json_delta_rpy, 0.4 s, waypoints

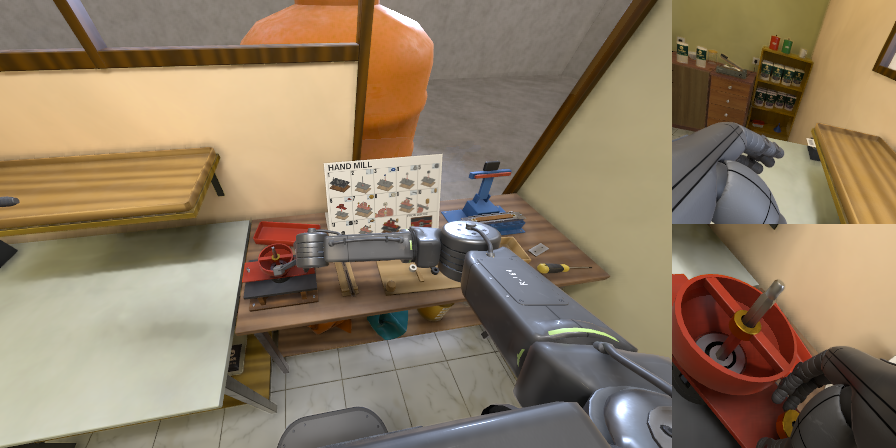R 512 26 124, 0 0 -100, 98 19 0, 29, tips 13 19 104, 20 60 106, 5 60 105, -8 34 55, -18 33 50. L 399 423 480, 79 25 -56, 30 -95 0, 81, tips 13 10 103, 18 -89 104, 3 -89 105, -11 -90 102, -24 -88 86. Base. Head -9 46. Camera 133 -9 667, 69 -11 -72, -15 -99 0

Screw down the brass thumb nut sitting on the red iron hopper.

{"right": {"position": {"x": 21.7, "y": -12.9, "z": -0.3}, "rotation": {"roll": 0.0, "pitch": 0.2, "yaw": 0.0}, "thumb": {"thumb_x": 0.0, "thumb_y": 0.3, "thumb_z": 0.0}, "middle": {"middle_x": -0.1, "middle_y": -1.1, "middle_z": -0.2}, "ring": {"ring_x": 0.0, "ring_y": 0.0, "ring_z": -0.5}, "little": {"little_x": 0.1, "little_y": 0.2, "little_z": -0.1}}, "left": {"position": {"x": -0.7, "y": -2.3, "z": 1.2}, "rotation": {"roll": 0.1, "pitch": 0.0, "yaw": 0.0}}}
